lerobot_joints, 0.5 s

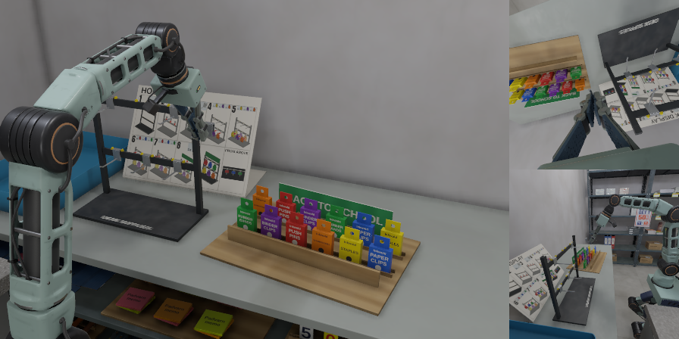R joints -1 6 4 76 -2 68 4, 583 34 305, 49 1 -87, -2 100 0, 2. Torso joints 191. Base. Camera -437 -622 780, 81 41 -43, 45 -89 -1
{"j1.pos": -0.7, "j2.pos": 6.2, "j3.pos": 4.0, "j4.pos": 76.5, "j5.pos": -2.2, "j6.pos": 67.7, "j7.pos": 3.8, "grip.pos": 2, "t1.pos": 190.9, "forward.pos": 0.0, "left.pos": 0.0, "turn_left.pos": 0.0}

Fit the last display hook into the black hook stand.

{"j1.pos": -12.2, "j2.pos": 10.1, "j3.pos": 9.5, "j4.pos": 67.6, "j5.pos": -12.0, "j6.pos": 70.5, "j7.pos": 19.7, "grip.pos": 0, "t1.pos": 190.9, "forward.pos": 0.0, "left.pos": -0.2, "turn_left.pos": 0.0}
